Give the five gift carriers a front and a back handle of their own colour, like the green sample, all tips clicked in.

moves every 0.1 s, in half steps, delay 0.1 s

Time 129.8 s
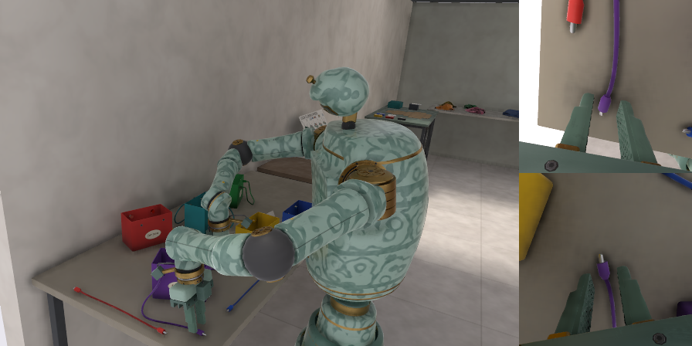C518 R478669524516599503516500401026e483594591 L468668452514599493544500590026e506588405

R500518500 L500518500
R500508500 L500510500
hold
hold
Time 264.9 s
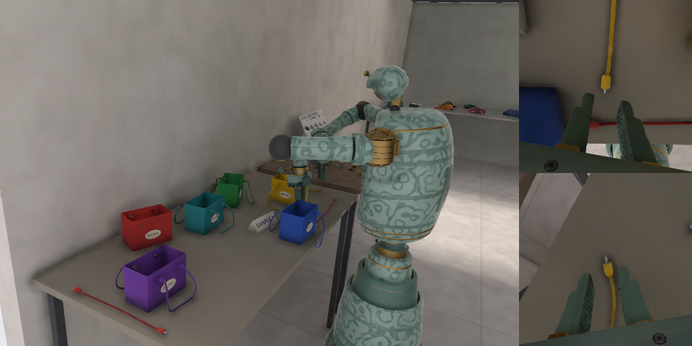C518 R580656716516599505529500404026e628572746 L548657632511599489568500573026e519582572

R496516498 L498514500500490500500
R492532496 L496530500500486500500
R488550495 L494548500500480500500
R488558495500502502500 L494556500500480500500
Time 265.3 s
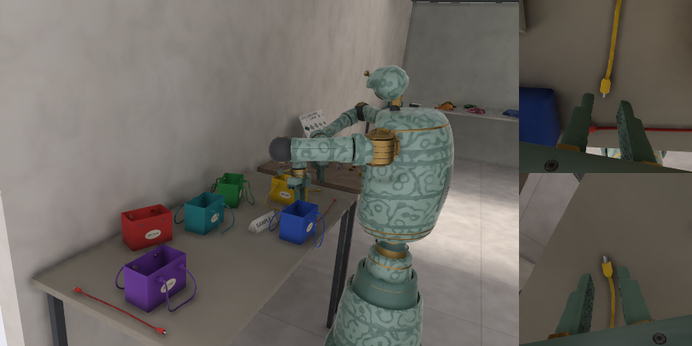C518 R579660715516599504529500404026e627574745 L547660632512599490563500577026e519585572

R494552496 L498550500
R498540498 L500536500
R500526500 L500524500
R500512500 L502514498
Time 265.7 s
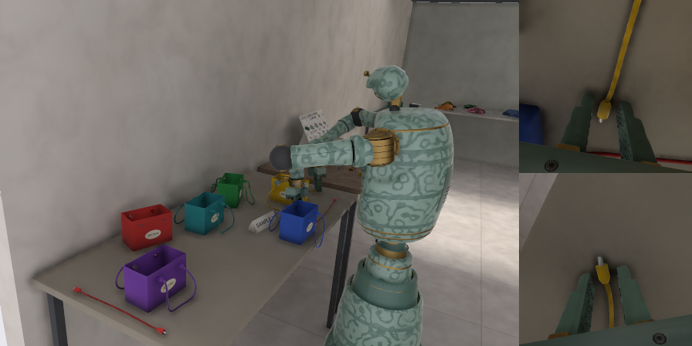C518 R577671714515599504528500404026e623581743 L546670633513599491556500583026e520591572

R502508500
hold
hold
R502508500500500498474 L502506500498500500474
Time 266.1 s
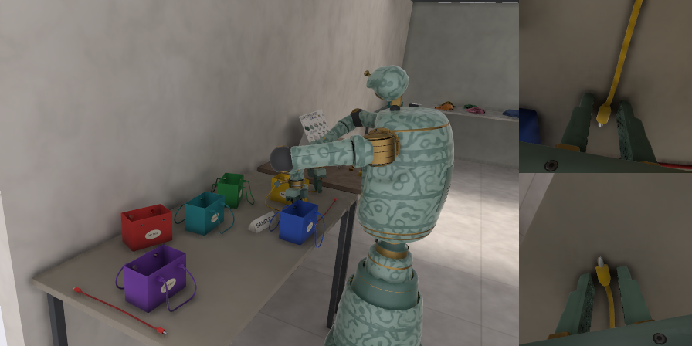C518 R577671714515599505528500404026e623581743 L547671633513599492556500583026e520592572

hold
hold
L498506496
R502500500 L498502496
